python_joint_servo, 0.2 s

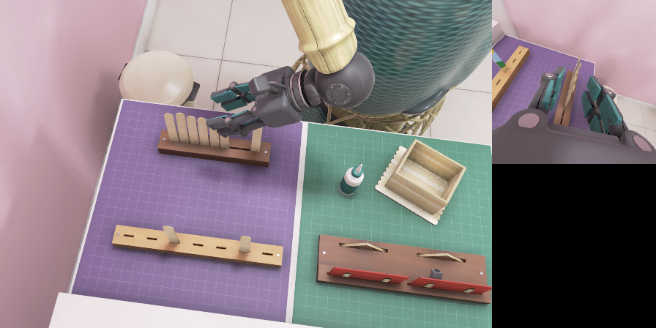R joints 150 7 56 135 -74 -88 -25, 492 -64 172, 46 -64 -62, -81 -58 0, 42. Torso joints 466. Camera 793 230 899, -32 -25 -91, -67 74 3
arm.servo_j([2.624, 0.126, 0.979, 2.356, -1.288, -1.529, -0.430])
arm.gripper.move(0.042)
torso.move(0.466)

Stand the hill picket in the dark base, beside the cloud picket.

arm.servo_j([2.610, 0.104, 0.997, 2.272, -1.270, -1.549, -0.482])
arm.gripper.move(0.045)
